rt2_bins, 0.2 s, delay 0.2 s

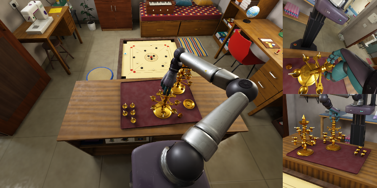R 487 -78 1062, 0 1 -100, -81 59 0, 35, tips 15 22 124, 24 72 125, 6 72 125, -10 41 63, -22 40 57. Base. Head -6 54. Camera 16 145 1718, 58 -6 -81, -10 -100 0

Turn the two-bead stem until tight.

0 128 128 128 128 128 212 162 128 128 128 128 128 128 128 128 128 128 128 129 128 128 128 128 128 128 128 128
